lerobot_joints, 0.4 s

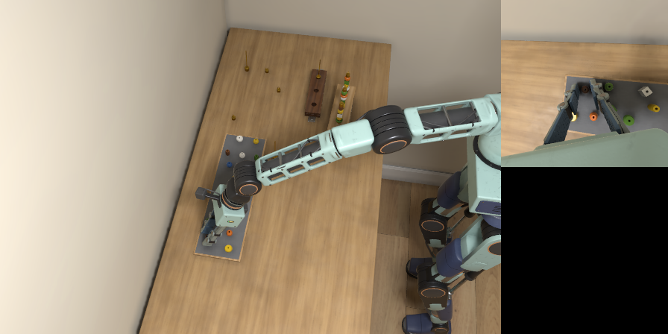R joints -26 76 -13 42 16 38 -4, 782 289 31, 41 14 -90, 33 -95 -1, 27. Torso joints 438. Base. Camera 483 1000 1468, 13 -55 -83, -98 -18 -3
{"j1.pos": -25.7, "j2.pos": 75.7, "j3.pos": -12.5, "j4.pos": 41.6, "j5.pos": 15.8, "j6.pos": 38.2, "j7.pos": -3.9, "grip.pos": 20, "t1.pos": 437.8, "forward.pos": 0.0, "left.pos": 0.0, "turn_left.pos": 0.0}

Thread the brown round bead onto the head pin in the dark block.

{"j1.pos": -25.7, "j2.pos": 75.5, "j3.pos": -12.5, "j4.pos": 41.9, "j5.pos": 15.8, "j6.pos": 37.9, "j7.pos": -3.9, "grip.pos": 12, "t1.pos": 437.8, "forward.pos": 0.1, "left.pos": 0.0, "turn_left.pos": 0.0}
